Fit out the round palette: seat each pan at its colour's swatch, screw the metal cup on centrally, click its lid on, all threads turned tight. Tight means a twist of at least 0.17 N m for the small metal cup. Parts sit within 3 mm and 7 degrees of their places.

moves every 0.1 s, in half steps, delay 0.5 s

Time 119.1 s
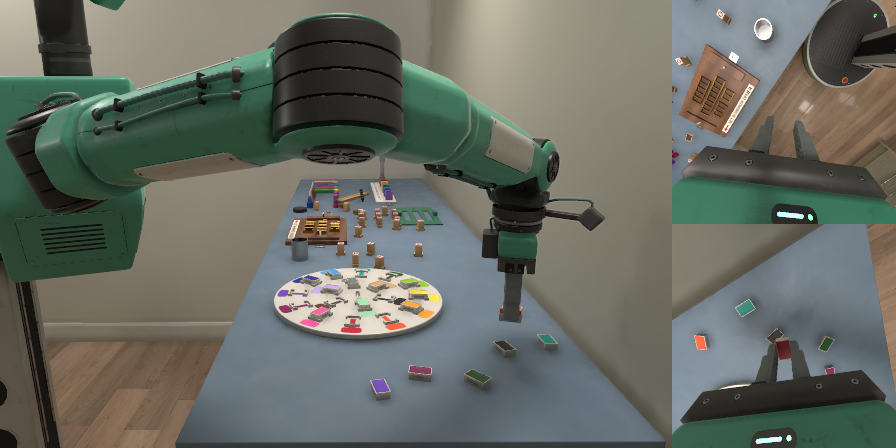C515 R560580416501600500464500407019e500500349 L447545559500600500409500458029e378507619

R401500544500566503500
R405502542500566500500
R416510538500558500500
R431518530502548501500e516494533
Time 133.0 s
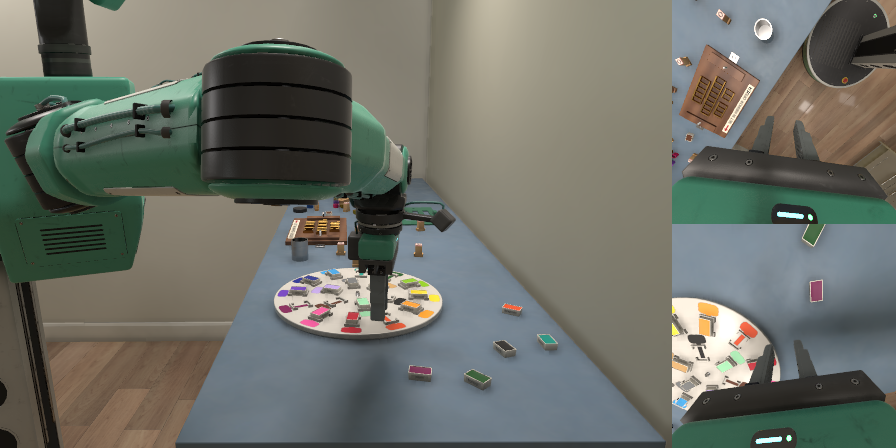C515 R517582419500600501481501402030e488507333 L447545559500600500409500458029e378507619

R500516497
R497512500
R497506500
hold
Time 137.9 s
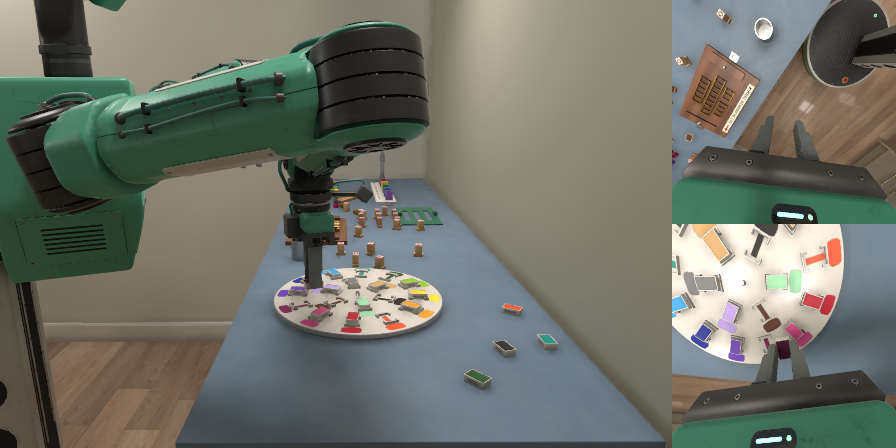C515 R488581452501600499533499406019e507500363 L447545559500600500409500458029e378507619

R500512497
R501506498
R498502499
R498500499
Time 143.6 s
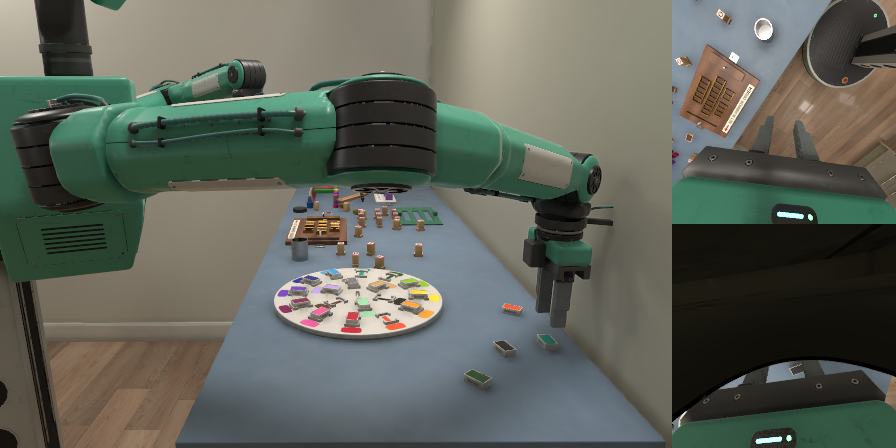C515 R581587424500600500503500400042e510511367 L447545559500600500409500458029e378507619

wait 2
R498512499
R498526499
R497530500
R499526502
R498520499
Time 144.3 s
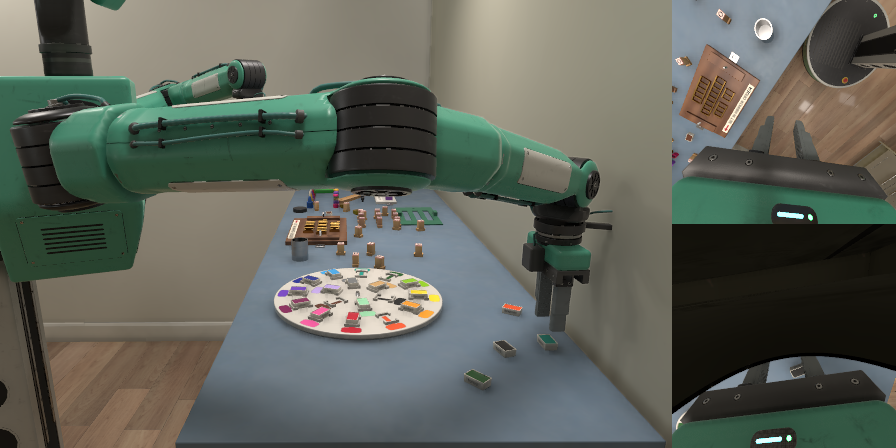C515 R581588424500600500503500400042e510511367 L447545559500600500409500458029e378507619

R498512499
hold
R497500500
R497498500501500498484
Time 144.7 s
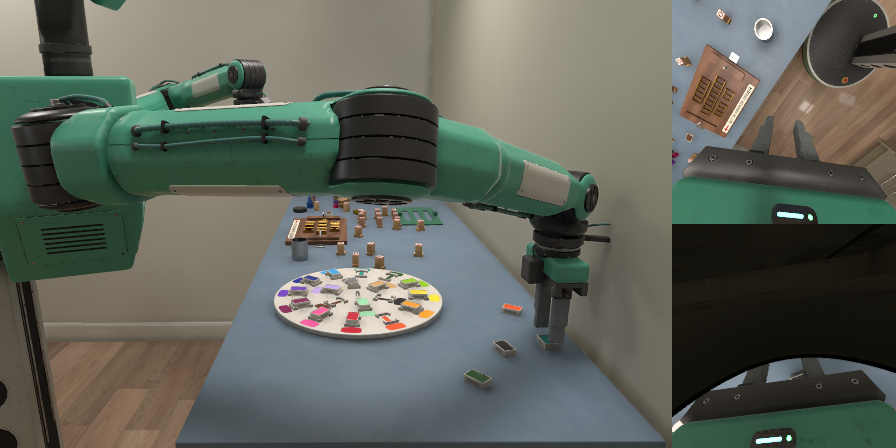C515 R581593424500600500503500400042e511514368 L447545559500600500409500458029e378507619

hold
hold
hold
hold
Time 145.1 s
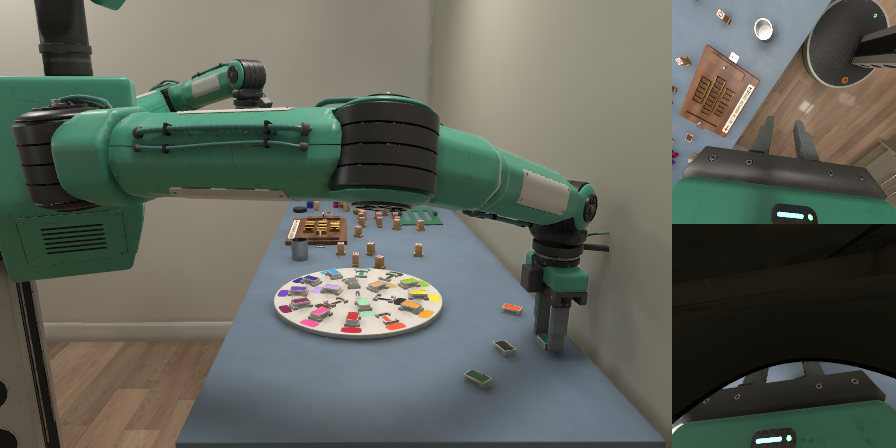C515 R581596424500600500503500400042e511515368 L447545559500600500409500458029e378507619

R498498499500500500493
R498498499500500500504
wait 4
R497484500
R497468500e500484503
R497446500e499472502
R490434505
R465440534500502500500
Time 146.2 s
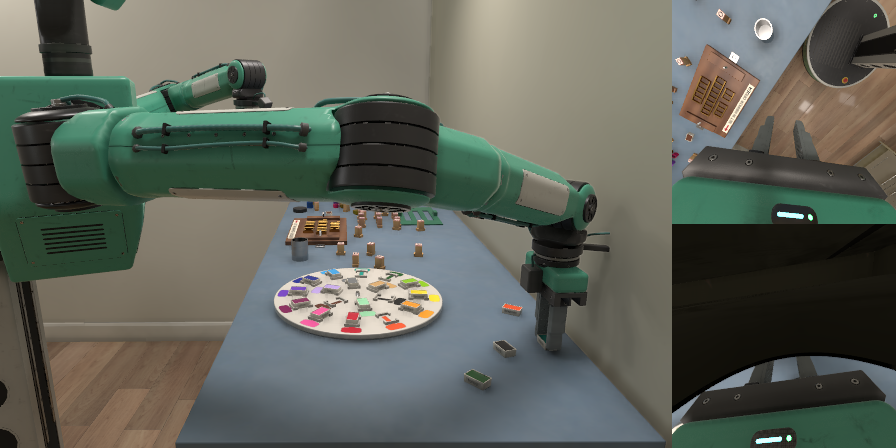C515 R581596424501600500503500400030e511515368 L447545559500600500409500458029e378507619

R439456564499504502500
R423476579499504502500
R417492587502504501500e506486521
R415500588502504501500e508488528
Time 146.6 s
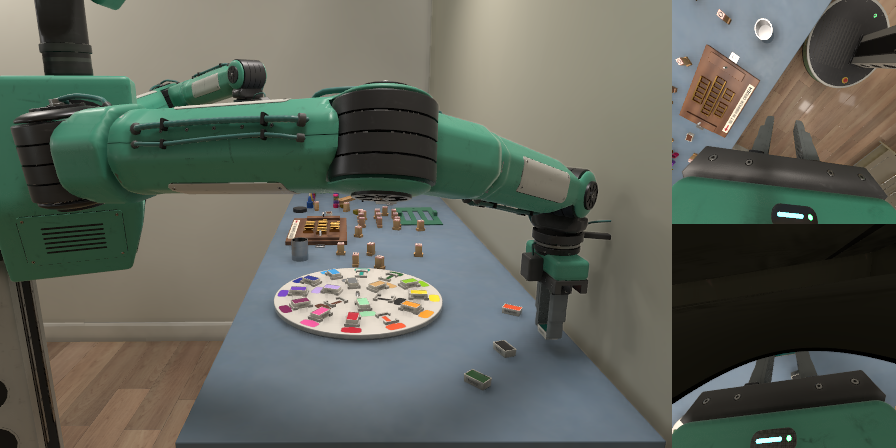C515 R581588424501600500503500400030e510510367 L447545559500600500409500458029e378507619

R417498587502504501500e509488535
R417498587500506500500e511488542
R415498585500506500500e513492549
R417498587502504501500e514494557
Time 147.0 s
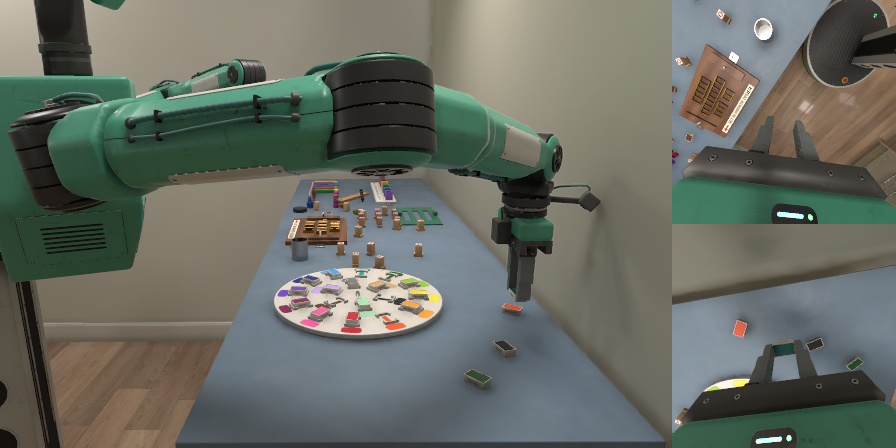C515 R570580436501600500501500400030e510506367 L447545559500600500409500458029e378507619

R417498587502504501500e513492564
R417498587500504500500e512492569
R417498587500504500500e511496573
R418500582502504501500e507494575
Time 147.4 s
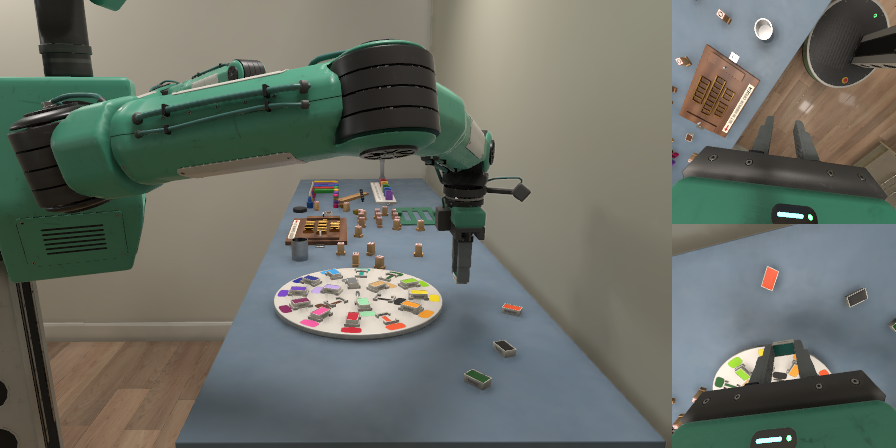C515 R551580456501600500497500400030e512503374 L447545559500600500409500458029e378507619

R425502577502504501500
R436510564500504500500
R451520547
R471526528
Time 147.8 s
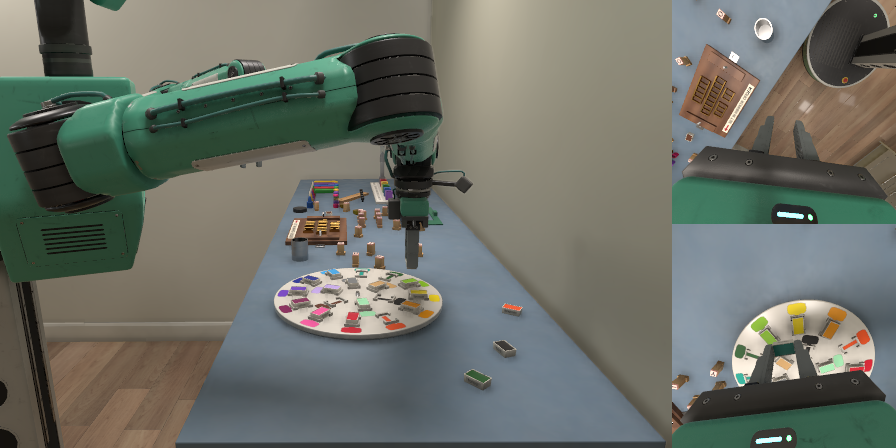C515 R533580475501600500494500400030e514500388 L447545559500600500409500458029e378507619

R488526511
R497522500
R500516497
R498512499500502500500
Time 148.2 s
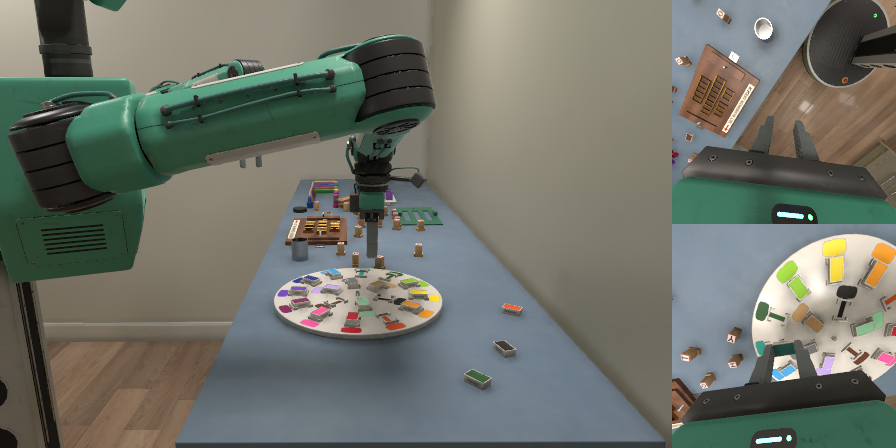C515 R515582494501600499490500400030e515500407 L447545559500600500409500458029e378507619

R498506499
R498502496
R498500496
hold
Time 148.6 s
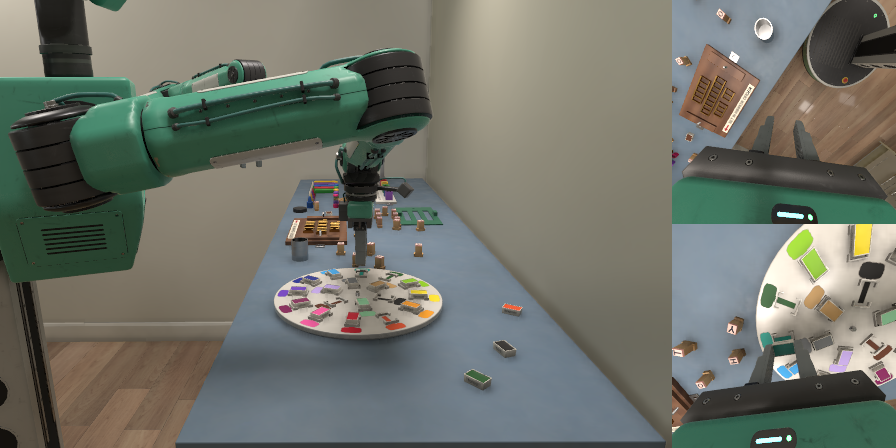C515 R513587497500600500490500400030e515503409 L447545559500600500409500458029e378507619

hold
hold
hold
hold
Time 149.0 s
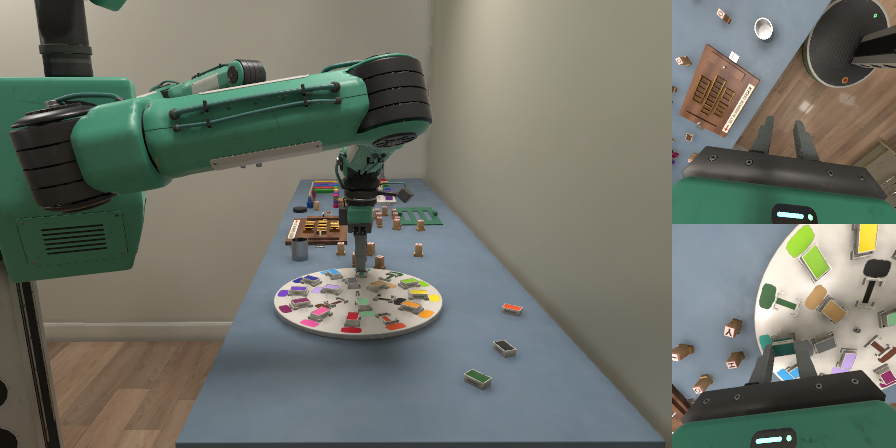C515 R513589497500600500489500401030e516504409 L447545559500600500409500458029e378507619

R498504499501500498500
R500508500
R498512499
R500510497
R500508497
R500506497500498500511
hold
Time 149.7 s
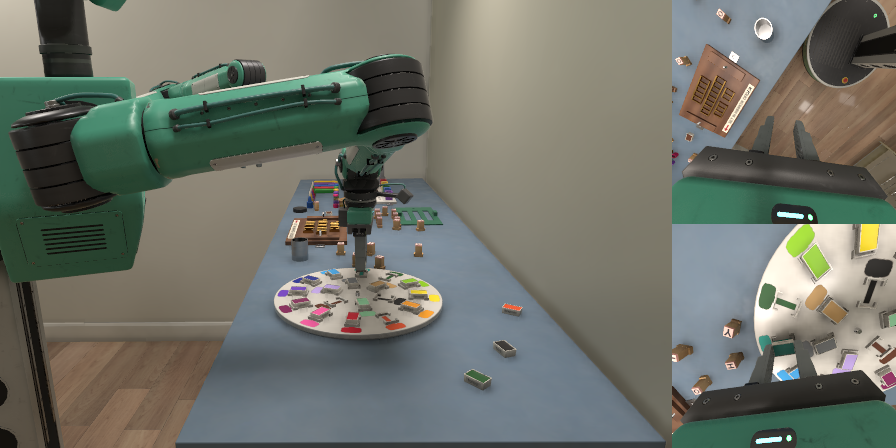C515 R513590497501600500489500401030e516504409 L447545559500600500409500458029e378507619

R498500499
hold
hold
hold
